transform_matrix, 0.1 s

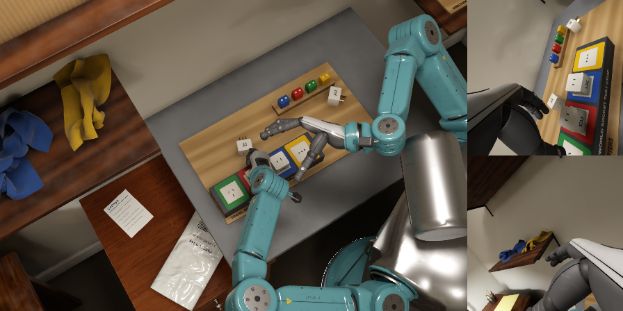R 422 126 1326, 35 89 -30, 93 -36 1, 96, tips 15 -12 123, 21 106 124, 4 106 125. L 520 98 996, 24 18 -96, -55 83 2, 58, tips 15 -10 124, 21 -83 125, 4 -83 125. Base. Camera 214 528 2421, 25 -29 -92, -83 -56 -4
right matrix: 0.103 0.932 0.347 0.422 0.284 -0.362 0.888 0.126 0.953 0.007 -0.302 1.326; gripper: 0.096; thumb: 0.015 -0.012 0.123; index: 0.021 0.106 0.124; middle: 0.004 0.106 0.125
left matrix: -0.800 -0.551 0.237 0.520 -0.523 0.834 0.176 0.098 -0.295 0.017 -0.955 0.996; gripper: 0.058; thumb: 0.015 -0.010 0.124; index: 0.021 -0.083 0.125; middle: 0.004 -0.083 0.125
base: 0.000 0.000 0.000

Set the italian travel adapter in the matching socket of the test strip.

right matrix: 0.103 0.932 0.347 0.423 0.284 -0.362 0.888 0.126 0.953 0.007 -0.302 1.326
left matrix: -0.717 -0.665 0.208 0.526 -0.653 0.746 0.132 0.093 -0.243 -0.041 -0.969 1.002; middle: 0.004 -0.084 0.125
